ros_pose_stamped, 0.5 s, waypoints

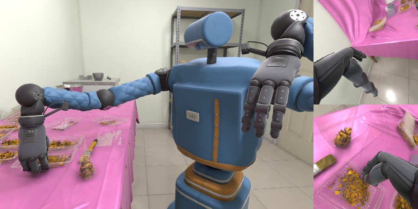R 699 -286 18, -22 -35 -91, 49 77 -41, 0, tips 17 39 123, 24 52 124, 6 51 123, -13 50 122. L 459 251 223, 0 0 -100, -100 0 0, 96, tips 17 13 122, 29 -106 123, 6 -107 125, -18 -107 121. Camera 879 317 335, -75 -62 -22, -64 77 1
right_pose: {position: {x: 0.6994, y: -0.2857, z: 0.0181}, orientation: {x: -0.275, y: -0.938, z: 0.201, w: 0.057}}
right_gripper: {position: 0.0000}
right_thumb: {thumb_x: 0.0169, thumb_y: 0.0386, thumb_z: 0.1230}
right_index: {index_x: 0.0239, index_y: 0.0517, index_z: 0.1245}
right_middle: {middle_x: 0.0056, middle_y: 0.0512, middle_z: 0.1230}
right_ring: {ring_x: -0.0128, ring_y: 0.0501, ring_z: 0.1220}
left_pose: {position: {x: 0.4590, y: 0.2512, z: 0.2233}, orientation: {x: 0.707, y: -0.707, z: -0.003, w: 0.001}}
left_gripper: {position: 0.0960}
left_thumb: {thumb_x: 0.0169, thumb_y: 0.0126, thumb_z: 0.1220}
left_index: {index_x: 0.0291, index_y: -0.1060, index_z: 0.1235}
left_middle: {middle_x: 0.0056, middle_y: -0.1069, middle_z: 0.1246}
left_ring: {ring_x: -0.0180, ring_y: -0.1070, ring_z: 0.1210}

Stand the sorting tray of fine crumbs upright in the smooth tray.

right_pose: {position: {x: 0.6998, y: -0.2856, z: 0.0564}, orientation: {x: -0.275, y: -0.939, z: 0.200, w: 0.056}}
right_thumb: {thumb_x: 0.0209, thumb_y: 0.0682, thumb_z: 0.1082}
right_index: {index_x: 0.0219, index_y: 0.0317, index_z: 0.1155}
right_middle: {middle_x: 0.0056, middle_y: 0.0441, middle_z: 0.1199}
right_ring: {ring_x: -0.0118, ring_y: 0.0430, ring_z: 0.1189}
left_pose: {position: {x: 0.4591, y: 0.2511, z: 0.2233}, orientation: {x: 0.707, y: -0.707, z: -0.003, w: 0.000}}
